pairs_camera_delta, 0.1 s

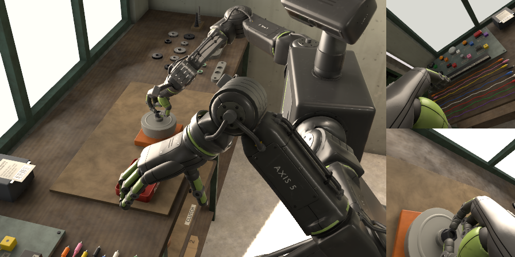R -117 -46 1521, -1 81 59, -74 -40 54, 6, tips 17 31 107, 18 61 108, 7 45 62, -10 43 56, -22 42 51. L -44 110 725, -1 81 59, 99 8 -9, 96, tips 15 12 123, 21 -106 124, 4 -106 125, -13 -107 122, -28 -104 102. Base. Camera 976, 1 -81 -59

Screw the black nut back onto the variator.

R: position x=+2 y=+2 z=-1 rotation rx=+0.2 ry=+23.8 rz=+17.4 grip=-6 thumb thumb_x=+0 thumb_y=+8 thumb_z=-4 index index_x=+2 index_y=-12 index_z=-7 middle middle_x=+0 middle_y=+0 middle_z=+0 ring ring_x=+0 ring_y=+0 ring_z=+0 little little_x=+0 little_y=+0 little_z=+0 | L: position x=+0 y=+0 z=+0 rotation rx=+0.1 ry=+0.0 rz=+0.0 | base forward=+0 left=+0 turn_left=+0.0
